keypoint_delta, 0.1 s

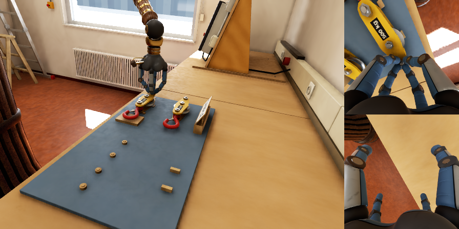R -423 163 -3, 1 100 -1, 2 -1 -100, 195, tips 0 -110 179, 109 0 179, 0 109 179, -109 0 179. L -67 386 980, 0 100 1, -100 0 6, 15, tips 0 18 178, 18 -2 179, 1 -16 179, -16 -1 179. Base. Camera 1416, 4 47 88, 100 -8 0

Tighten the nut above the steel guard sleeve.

R500500500i500500500m500500500 L500499498513500499485500500t500498499i497501499m500503499r504499499 B500500500
